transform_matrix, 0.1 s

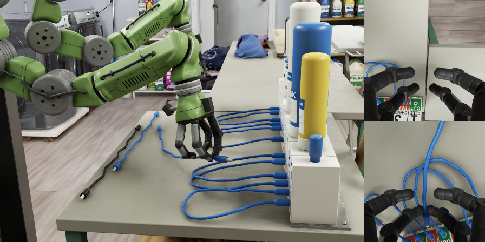R 577 -187 63, 23 -13 -96, 47 88 -1, 26, tips 18 -21 130, 18 21 130, -18 10 144, -18 -8 143. L 483 398 134, 30 0 -96, 0 100 0, 26, tips 18 21 131, 18 -21 130, -18 -16 146, -18 16 146. Base. Camera 709 -1188 463, -17 94 -29, 98 17 -4
right matrix: -0.852 0.470 0.232 0.577 0.451 0.882 -0.133 -0.187 -0.267 -0.009 -0.964 0.063; gripper: 0.026; thumb: 0.018 -0.021 0.130; index: 0.018 0.021 0.130; middle: -0.018 0.010 0.144; ring: -0.018 -0.008 0.143
left matrix: -0.955 0.002 0.296 0.483 0.002 1.000 -0.001 0.398 -0.296 0.000 -0.955 0.134; gripper: 0.026; thumb: 0.018 0.021 0.131; index: 0.018 -0.021 0.130; middle: -0.018 -0.016 0.146; ring: -0.018 0.016 0.146
base: 0.000 0.000 0.000

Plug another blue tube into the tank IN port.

right matrix: -0.934 0.243 0.263 0.624 0.234 0.970 -0.064 -0.180 -0.270 0.002 -0.963 0.057; thumb: 0.018 -0.021 0.131; index: 0.018 0.021 0.131; middle: -0.018 -0.008 0.135; ring: -0.018 0.006 0.136
left matrix: -0.955 0.002 0.295 0.484 0.002 1.000 -0.001 0.398 -0.295 -0.001 -0.955 0.134; ring: -0.018 0.017 0.146
